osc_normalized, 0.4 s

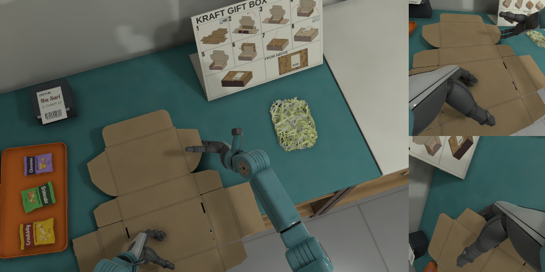R 651 -133 80, 47 86 -21, 35 -40 -85, 96, tips 15 -12 123, 21 106 124, 4 107 126. L 391 35 44, -28 -67 -69, -91 -4 41, 88, tips 15 5 125, 21 -98 126, 5 -97 125. Base. Camera 185 -13 1338, 36 -12 -93, -30 -95 0

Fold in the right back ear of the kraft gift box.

[0.000, 0.000, 0.000, 0.000, 0.000, 0.000, -1.00, 0.000, 0.000, 0.000, 0.000, 0.000, 0.000, 0.000, 0.000, 0.000, -0.001, 0.002, -0.055, 0.002, 0.005, 0.000, -0.88, 0.000, 0.000, 0.000, 0.000, 0.000, 0.000, 0.001, -0.006, -0.003, 0.000, 0.000, 0.000]
